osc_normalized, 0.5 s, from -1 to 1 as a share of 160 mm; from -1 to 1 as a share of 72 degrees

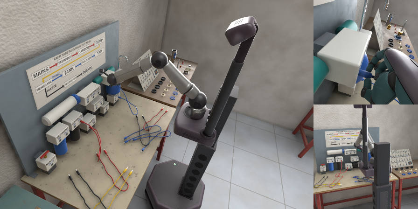R 714 -63 277, 42 -19 -89, -7 -98 18, 3, tips 14 38 103, 18 66 107, 6 45 63, -10 43 55, -23 42 50. Base. Camera 40 1081 1161, 20 -76 -62, -92 -36 14

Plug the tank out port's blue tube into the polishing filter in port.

[-0.086, -0.015, 0.005, 0.000, -0.005, 0.000, 0.85, 0.018, -0.043, 0.014, -0.001, -0.015, 0.001, 0.000, -0.004, 0.040, 0.001, -0.014, 0.033, 0.004, -0.009, 0.028, 0.000, 0.000, 0.000]
